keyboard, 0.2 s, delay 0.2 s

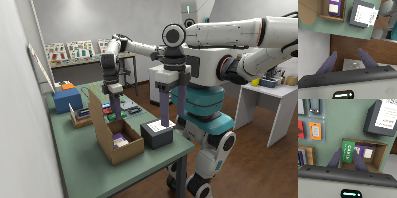R -171 401 725, 1 100 0, 51 0 -86, 44. L 70 293 505, 0 100 -1, 65 1 76, 84. Base. Camera 519, -2 41 91, 100 4 0

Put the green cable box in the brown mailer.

R> a1 f6 s8 x5
